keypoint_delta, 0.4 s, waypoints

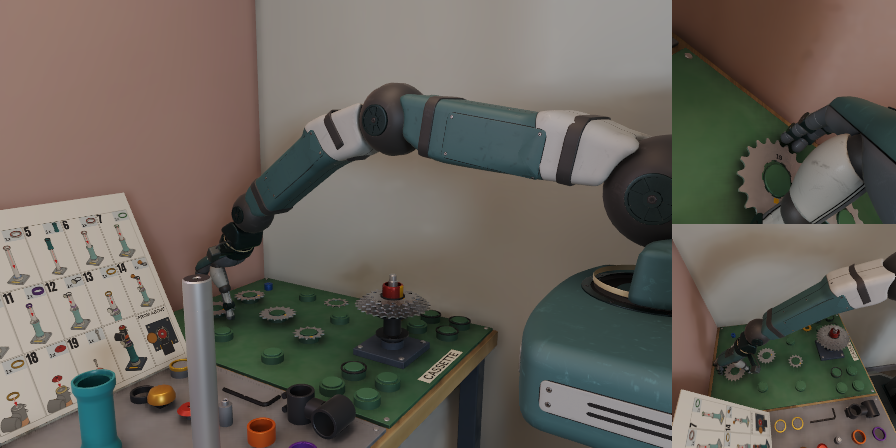R -247 388 1048, -1 100 1, -74 -2 67, 89, tips 15 -6 124, 21 99 126, 4 99 125. Base. Camera 405, 0 20 98, 100 1 0

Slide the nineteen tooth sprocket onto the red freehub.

R500499500494501506506501495t500505500i500497500m500495500 B500500500
